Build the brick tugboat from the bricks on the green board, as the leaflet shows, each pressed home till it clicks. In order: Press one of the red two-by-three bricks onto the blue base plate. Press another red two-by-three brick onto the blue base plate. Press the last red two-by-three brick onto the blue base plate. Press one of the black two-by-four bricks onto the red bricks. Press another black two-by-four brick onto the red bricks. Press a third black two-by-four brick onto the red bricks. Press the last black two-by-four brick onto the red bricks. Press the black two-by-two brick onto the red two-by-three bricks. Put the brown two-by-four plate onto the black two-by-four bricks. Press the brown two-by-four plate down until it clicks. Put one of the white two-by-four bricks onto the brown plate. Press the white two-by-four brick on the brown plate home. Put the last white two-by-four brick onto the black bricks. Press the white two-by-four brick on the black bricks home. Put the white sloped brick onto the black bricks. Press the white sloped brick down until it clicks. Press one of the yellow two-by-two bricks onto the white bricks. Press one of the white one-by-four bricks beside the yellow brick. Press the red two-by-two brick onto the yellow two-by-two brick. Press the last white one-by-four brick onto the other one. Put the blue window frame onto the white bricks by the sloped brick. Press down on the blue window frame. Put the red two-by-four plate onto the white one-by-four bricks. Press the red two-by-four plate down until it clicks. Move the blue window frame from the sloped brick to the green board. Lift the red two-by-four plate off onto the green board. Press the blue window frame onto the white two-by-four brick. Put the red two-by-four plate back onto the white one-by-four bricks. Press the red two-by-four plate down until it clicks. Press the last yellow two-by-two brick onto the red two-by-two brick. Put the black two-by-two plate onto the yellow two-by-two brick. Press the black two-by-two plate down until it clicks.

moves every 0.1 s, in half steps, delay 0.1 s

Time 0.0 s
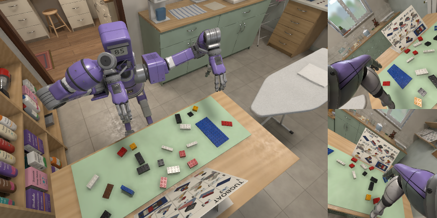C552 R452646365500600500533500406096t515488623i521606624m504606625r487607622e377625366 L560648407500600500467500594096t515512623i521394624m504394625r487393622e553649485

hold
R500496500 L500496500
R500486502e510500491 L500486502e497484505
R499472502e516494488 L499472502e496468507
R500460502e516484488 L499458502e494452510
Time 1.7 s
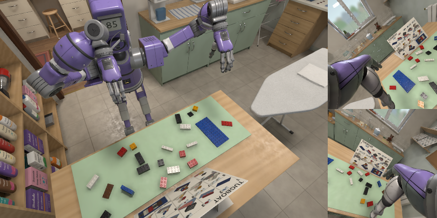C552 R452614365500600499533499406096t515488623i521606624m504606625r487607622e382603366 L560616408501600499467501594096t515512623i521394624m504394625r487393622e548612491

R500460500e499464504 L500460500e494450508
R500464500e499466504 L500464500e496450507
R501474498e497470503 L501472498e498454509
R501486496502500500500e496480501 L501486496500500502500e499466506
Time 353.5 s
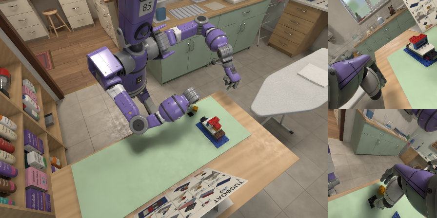C552 R539698410499600500539500592055t515512624i524582625m506582625r490541566e468669360 L598680430501600497447503585000t521456580i518455623m506457574r490460566e557626522

R550520527 L530518546507500503500
R530512515 L514518523504500501500
R512506505501502498500 L504508507
R502500500
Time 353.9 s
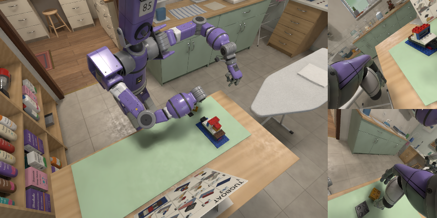C552 R547700414499600500540500592055t515512624i524582626m506582625r490541566e474669365 L602683437500600500447500585000t521456580i518455623m506457574r490460566e555628524

hold
hold
hold
R500520500t500505500i500496500m500495500
R500540502498502500500i500495500
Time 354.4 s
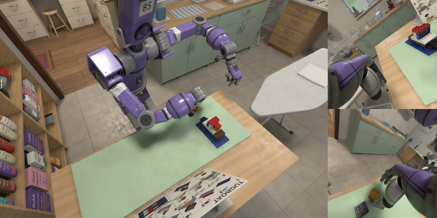C552 R547700414500600500541500591055t515512624i524582626m506582625r490541566e473670365 L602683437500600500447500585000t521456580i518455623m506457574r490460566e555628524

R499552502t500505500i500495500m500495500
R500546502t500504500i500495500m500495500
R500530500t500504500i500495500m500495500
Rt500504500i500494500m500495500
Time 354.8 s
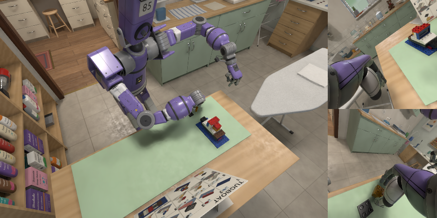C552 R547710414499600500541501591042t515518624i524575626m506575625r490541566e472673367 L602683437500600500447500585000t521456580i518455623m506457574r490460566e555628524

Rt500504500i500494500m500495500
Rt500504500i500494500m500495500
Rt500504500i500494500m500495500
Rt500504500i500494500m500495500
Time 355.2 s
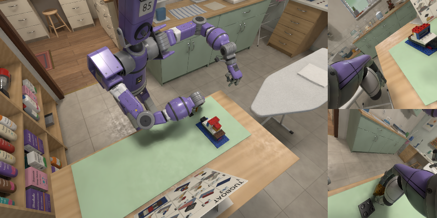C552 R546710414500600500541501591031t515522624i524568626m506568625r490541566e472673367 L602683437500600500447500585000t521456580i518455623m506457574r490460566e555628524

Rt499500500i500499500m500495500
Rt500507499i500496499m500497499
Rt501519495i499492497m500493497r500500497
Rt503530490i498487495m500489494
